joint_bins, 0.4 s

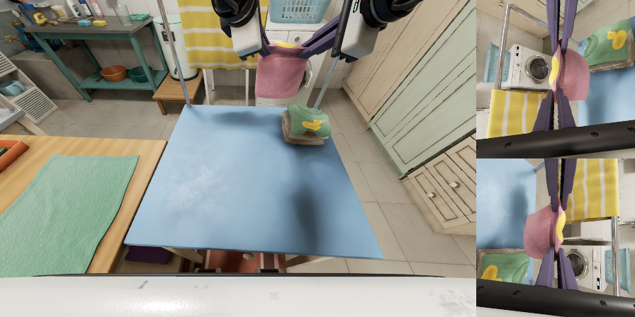R joints 126 50 -109 106 -100 52 -24, 616 -176 1078, 75 26 -61, 66 -16 74, 8. L joints 116 16 -98 88 -107 52 -8, 627 -69 1080, 71 -40 -59, -68 -14 -72, 8. Torso joints 267. Base. Head 0 52. Camera 145 0 1229, 61 0 -79, 0 -100 0

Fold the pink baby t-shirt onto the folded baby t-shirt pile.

125 141 130 121 136 125 104 15 125 107 130 106 126 128 128 16 128 128 128 128 128 128
